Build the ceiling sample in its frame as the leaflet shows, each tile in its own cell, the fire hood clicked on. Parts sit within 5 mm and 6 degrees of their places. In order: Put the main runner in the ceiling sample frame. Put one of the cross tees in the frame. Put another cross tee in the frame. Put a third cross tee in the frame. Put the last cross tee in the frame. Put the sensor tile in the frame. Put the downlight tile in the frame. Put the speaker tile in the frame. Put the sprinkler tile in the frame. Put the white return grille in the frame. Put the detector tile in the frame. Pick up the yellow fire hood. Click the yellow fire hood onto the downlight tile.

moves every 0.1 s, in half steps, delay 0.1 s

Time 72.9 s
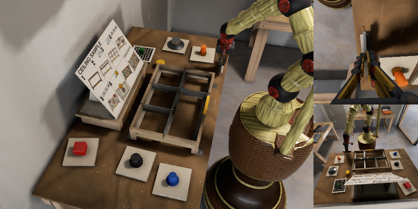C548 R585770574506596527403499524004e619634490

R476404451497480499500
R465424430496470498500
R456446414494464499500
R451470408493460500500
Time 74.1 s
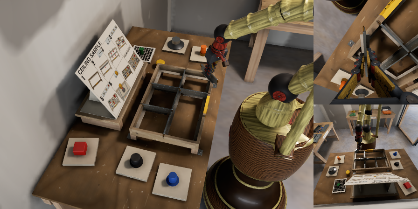C548 R558750525491598519412501452004e637625465

R453496409494460499500e497498511
R454498408493458497500e491498513
R453500409493458497500e483500515
R453498409493458497500e478498514
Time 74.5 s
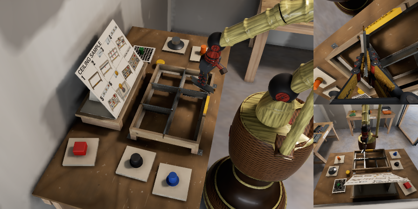C548 R548750507489598513430501429004e638625467

R453498409493460497500e471498514
R454498411494460499500e469500510
R455502413496462498500
R458504418496464498500
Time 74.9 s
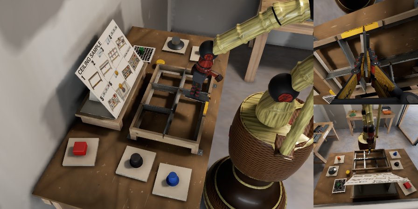C548 R537750488488599508452501412004e633625469

R463506426496466498500
R473510446494474499500
R483512466497484499500
R493508485497492499500
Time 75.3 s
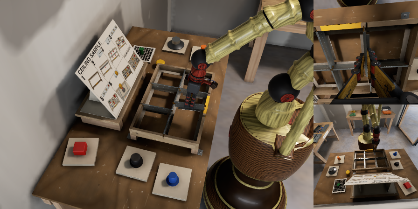C548 R530752475489599504471501404004e625625470

R500500496
hold
hold
hold
